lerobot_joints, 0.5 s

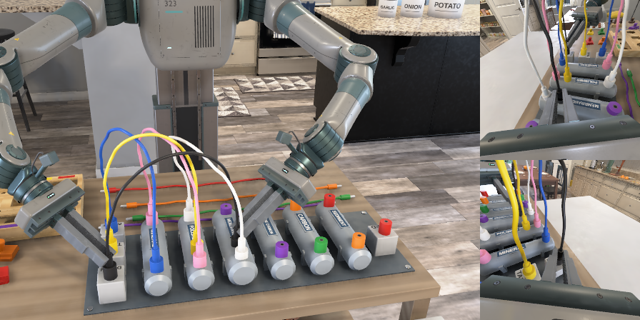R joints 74 41 -91 57 -40 39 -72, 846 -260 102, 47 67 -58, 82 -57 0, 13. L joints 74 26 -91 65 -55 34 -57, 805 17 103, 29 -76 -58, -93 -36 0, 13. Torso joints 798. Base. Camera 1650 -176 692, -88 19 -44, 21 98 2
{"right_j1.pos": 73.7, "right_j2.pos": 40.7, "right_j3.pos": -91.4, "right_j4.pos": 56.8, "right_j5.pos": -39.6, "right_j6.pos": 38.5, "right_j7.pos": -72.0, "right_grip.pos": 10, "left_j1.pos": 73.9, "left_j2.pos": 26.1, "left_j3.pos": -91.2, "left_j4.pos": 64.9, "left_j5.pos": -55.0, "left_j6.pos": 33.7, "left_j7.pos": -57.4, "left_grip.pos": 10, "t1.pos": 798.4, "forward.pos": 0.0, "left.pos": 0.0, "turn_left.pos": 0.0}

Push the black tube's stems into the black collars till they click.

{"right_j1.pos": 73.7, "right_j2.pos": 40.6, "right_j3.pos": -91.4, "right_j4.pos": 56.6, "right_j5.pos": -39.6, "right_j6.pos": 38.6, "right_j7.pos": -72.0, "right_grip.pos": 19, "left_j1.pos": 74.0, "left_j2.pos": 26.1, "left_j3.pos": -91.3, "left_j4.pos": 64.8, "left_j5.pos": -55.0, "left_j6.pos": 33.9, "left_j7.pos": -57.2, "left_grip.pos": 22, "t1.pos": 798.9, "forward.pos": 0.0, "left.pos": -0.1, "turn_left.pos": 0.0}
